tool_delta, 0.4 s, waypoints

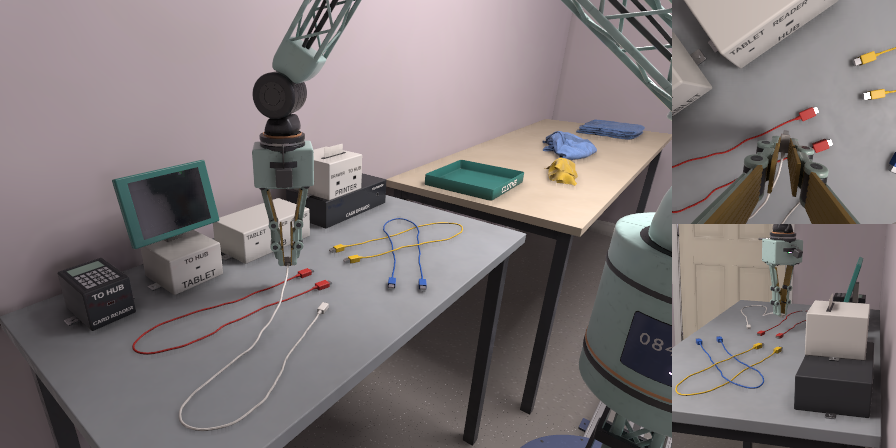R -104 450 892, 0 100 -1, 99 0 12, 14. Camera 1358, 0 39 92, 100 -1 0

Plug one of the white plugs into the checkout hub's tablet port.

R580481505500501444487
